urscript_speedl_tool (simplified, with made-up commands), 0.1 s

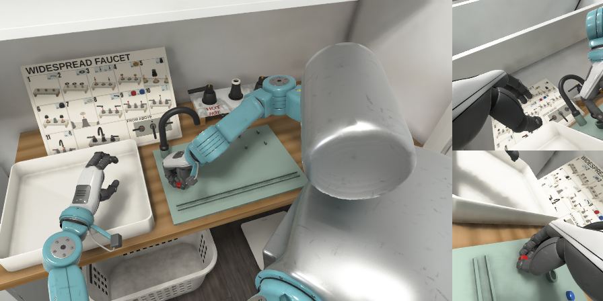R -124 684 579, 0 100 0, -86 0 52, 9, tips 15 34 125, 21 57 126, 4 59 125. L -264 561 508, 15 52 84, 8 84 -53, 40, tips 15 -19 124, 21 -75 125, 4 -74 125. Base. Camera 709, 1 69 73, 100 -2 0

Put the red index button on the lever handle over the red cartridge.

right: speedl(in_tool([0.000, 0.000, 0.000, 0.00, 0.00, 0.00]), a=5)
right: rq_move(255)
right: set_thumb([0.000, 0.000, 0.000])
right: set_index([0.001, -0.009, -0.009])
right: set_middle([0.000, 0.000, 0.000])
left: speedl(in_tool([0.000, 0.000, 0.000, 0.00, 0.00, 0.00]), a=5)
left: rq_move(148)
left: set_thumb([0.000, 0.000, 0.000])
left: set_index([0.000, 0.000, 0.000])
left: set_middle([0.000, 0.000, 0.000])
set_base([0.000, 0.000, 0.00])
